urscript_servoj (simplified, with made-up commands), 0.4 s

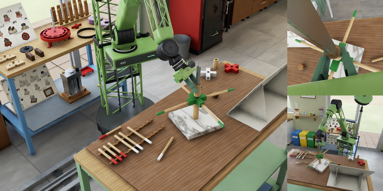R joints 4 32 108 88 26 -116, 937 41 1031, 59 39 -71, 55 -83 0, 28. Torso joints 588. Base. Camera 2073 -717 1972, -75 31 -58, 41 91 -4
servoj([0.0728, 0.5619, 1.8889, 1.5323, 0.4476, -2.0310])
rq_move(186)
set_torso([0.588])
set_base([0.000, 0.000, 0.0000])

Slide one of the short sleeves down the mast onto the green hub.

servoj([0.0725, 0.5763, 1.8990, 1.5826, 0.4462, -2.0873])
rq_move(255)
